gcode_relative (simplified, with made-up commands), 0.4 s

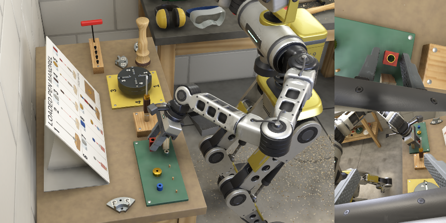R 419 -126 391, -14 83 -54, 99 9 -11, 110. L 512 195 42, 49 -6 -87, -12 -99 0, 36. Base. Camera 819 1247 1146, -24 -71 -66, -96 29 3

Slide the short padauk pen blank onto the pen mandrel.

T2 G91 G1 X0.0 Y0.0 Z0.0 A0.0 B0.0 C0.0 S0.5
